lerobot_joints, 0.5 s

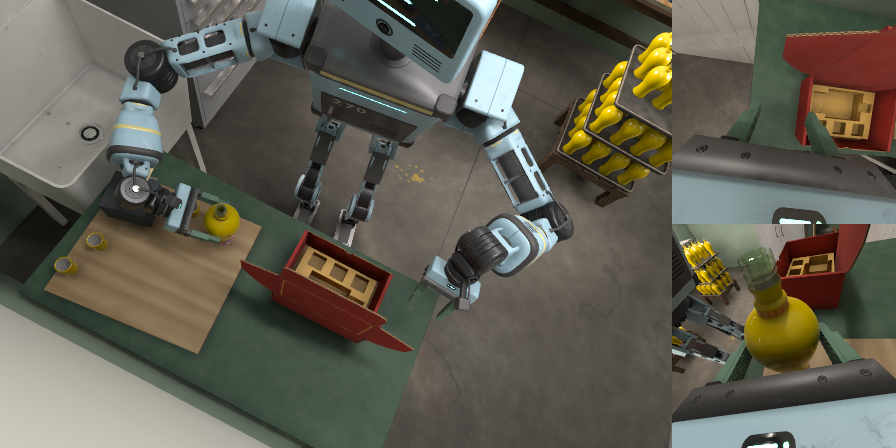R joints 88 60 -77 81 -35 75 -96, 488 -263 135, -16 88 -44, 98 18 -1, 88. L joints 92 51 -49 111 -112 96 35, 551 272 253, 42 -10 -90, -24 -97 0, 62. Torso joints 425. Base. Camera 820 -19 1137, -40 4 -92, -30 94 17
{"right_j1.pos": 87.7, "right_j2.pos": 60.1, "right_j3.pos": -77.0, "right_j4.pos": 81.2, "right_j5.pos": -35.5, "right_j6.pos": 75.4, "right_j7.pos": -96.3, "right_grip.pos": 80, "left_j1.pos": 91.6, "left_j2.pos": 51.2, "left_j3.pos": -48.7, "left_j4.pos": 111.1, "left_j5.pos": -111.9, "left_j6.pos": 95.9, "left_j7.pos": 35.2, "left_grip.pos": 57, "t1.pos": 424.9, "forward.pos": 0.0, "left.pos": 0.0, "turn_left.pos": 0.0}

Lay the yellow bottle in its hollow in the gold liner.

{"right_j1.pos": 105.2, "right_j2.pos": 68.9, "right_j3.pos": -87.7, "right_j4.pos": 111.4, "right_j5.pos": -66.2, "right_j6.pos": 52.1, "right_j7.pos": -43.3, "right_grip.pos": 71, "left_j1.pos": 91.5, "left_j2.pos": 51.2, "left_j3.pos": -48.7, "left_j4.pos": 111.1, "left_j5.pos": -112.0, "left_j6.pos": 95.8, "left_j7.pos": 35.2, "left_grip.pos": 57, "t1.pos": 425.5, "forward.pos": 0.0, "left.pos": 0.0, "turn_left.pos": 0.0}
